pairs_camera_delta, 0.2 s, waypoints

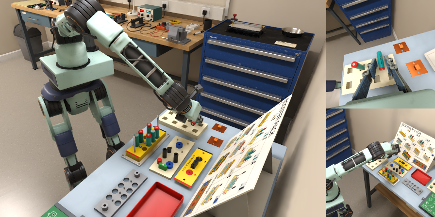R 132 44 1001, 35 30 89, 83 33 -44, 30. Base. Camera 1488, 3 -83 -56

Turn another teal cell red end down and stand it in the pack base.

position x=+3 y=-6 z=+4 rotation rx=-9.1 ry=-3.6 rz=+4.9 | base forward=+0 left=+0 turn_left=+0.0
